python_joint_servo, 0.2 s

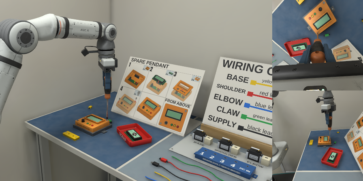R joints 5 24 75 0 81 32, 624 -54 202, 0 0 -100, 61 80 0, 32. Torso joints 370. Camera -247 -787 566, 79 52 -32, 56 -83 2
arm.servo_j([0.095, 0.411, 1.306, -0.001, 1.422, 0.555])
arm.gripper.move(0.032)
torso.move(0.370)

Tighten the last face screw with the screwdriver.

arm.servo_j([0.095, 0.411, 1.308, -0.002, 1.420, 1.044])
arm.gripper.move(0.022)
